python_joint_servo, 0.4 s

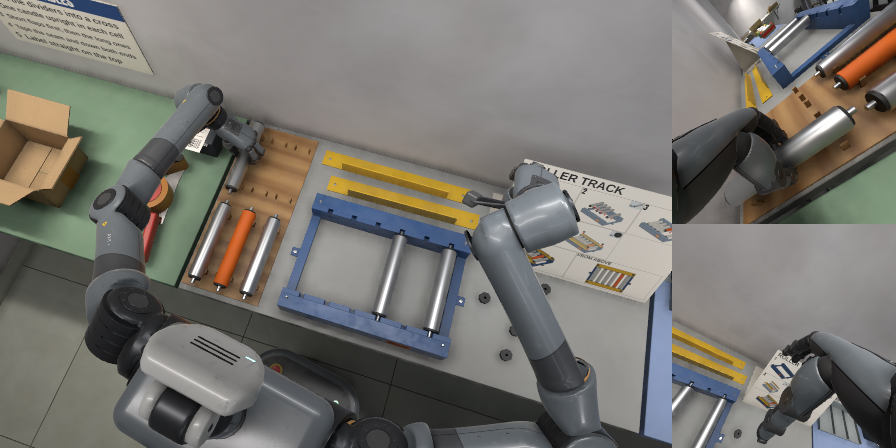R joints 56 74 -19 120 74 -98 50, 553 -250 458, 0 0 -100, 100 0 0, 96, tips 17 -13 122, 29 106 124, 6 107 125, -18 107 121. L joints 39 53 -30 57 99 -79 -85, 594 391 41, 0 0 -100, -18 98 0, 30, tips 16 -24 123, 26 -71 124, 6 -71 124, -13 -40 60. Torso joints 692. Base. Camera 124 -143 1221, 32 17 -93, 46 -89 -1
right.servo_j([0.978, 1.294, -0.334, 2.094, 1.291, -1.711, 0.866])
right.gripper.move(0.096)
right.move_thumb(0.017, -0.013, 0.122)
right.move_index(0.029, 0.106, 0.124)
right.move_middle(0.006, 0.107, 0.125)
right.move_ring(-0.018, 0.107, 0.121)
left.servo_j([0.672, 0.920, -0.531, 0.999, 1.735, -1.384, -1.482])
left.gripper.move(0.030)
left.move_thumb(0.016, -0.024, 0.123)
left.move_index(0.026, -0.071, 0.124)
left.move_middle(0.006, -0.071, 0.124)
left.move_ring(-0.013, -0.040, 0.060)
torso.move(0.692)
base.move(0.000, 0.000, 0.000)

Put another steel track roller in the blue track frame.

right.servo_j([0.975, 1.295, -0.332, 2.095, 1.291, -1.709, 0.865])
left.servo_j([0.583, 1.064, -0.482, 1.398, 1.771, -1.360, -1.208])
left.gripper.move(0.016)
left.move_thumb(0.020, -0.048, 0.116)
left.move_index(0.025, -0.058, 0.121)
left.move_middle(0.006, -0.059, 0.120)
left.move_ring(-0.013, -0.041, 0.058)
